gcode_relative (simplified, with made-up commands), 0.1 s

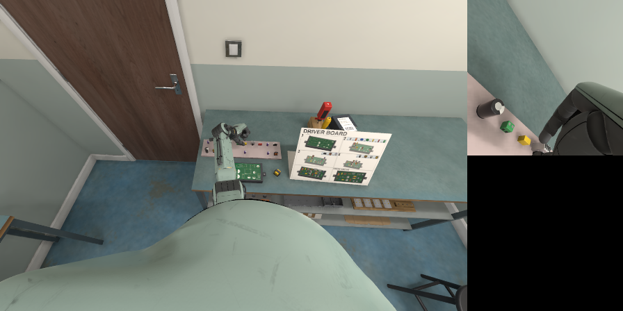R 747 109 74, 3 -45 -89, 100 -2 4, 6, tips 20 39 148, 21 74 151, 8 53 90, -13 49 79. Base. Camera 98 16 936, 52 12 -84, 23 -97 0

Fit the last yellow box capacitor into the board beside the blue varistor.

G91 G1 X5.5 Y-2.6 Z-0.8 A-1.0 B-0.2 C2.5 S5.3
